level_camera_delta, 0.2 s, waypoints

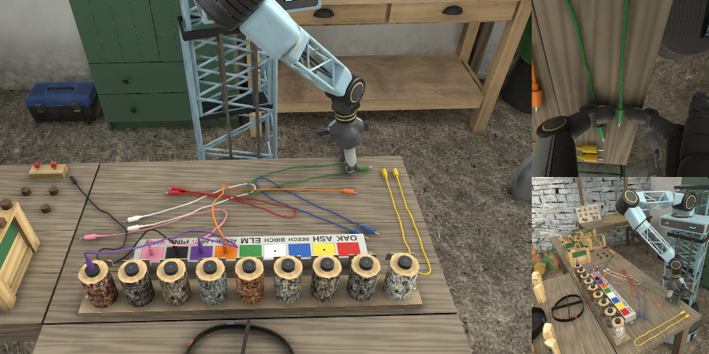R 238 948 1063, 13 99 1, -8 0 100, 16, tips 0 -21 157, 30 119 162, 0 19 159, -30 125 157. Camera 1751, -1 69 73, 100 1 0

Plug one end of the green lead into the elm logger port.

R500502500500500500502t500500501i500506494m500500501r500500501
